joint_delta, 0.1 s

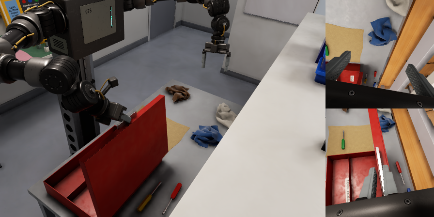R joints 92 63 -89 92 -59 31 33, 561 -337 391, 17 67 -72, 97 1 24, 13. L joints 104 38 -106 83 -66 15 47, 633 277 362, 17 -26 -95, 99 1 17, 110. Torso joints 898. Base. Camera 997 -841 941, -40 69 -60, 84 54 7

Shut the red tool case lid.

R479549516580531468514500 B500500500
